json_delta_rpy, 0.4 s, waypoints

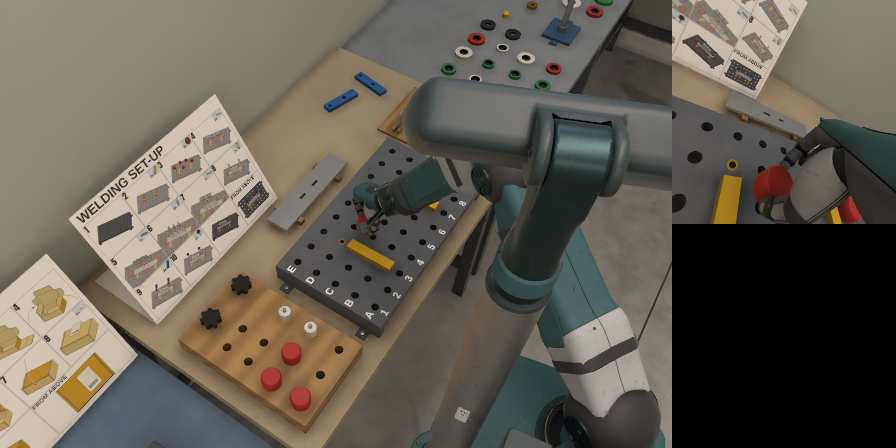R 414 502 935, 0 1 -100, 60 80 1, 21, tips 16 21 124, 16 70 125, 6 44 63. Base. Camera -366 183 2050, 53 27 -80, 45 -89 0

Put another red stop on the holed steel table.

{"arm": {"position": {"x": 97.0, "y": 17.3, "z": -1.5}, "rotation": {"roll": 0.2, "pitch": -0.5, "yaw": -5.4}, "grip": 0.06, "thumb": {"thumb_x": 2.4, "thumb_y": 26.4, "thumb_z": -7.2}, "index": {"index_x": 3.4, "index_y": -25.8, "index_z": -8.5}, "middle": {"middle_x": 0.0, "middle_y": 0.1, "middle_z": 0.0}}, "base": {"forward": 0.1, "left": 0.0, "turn_left": 0.0}}
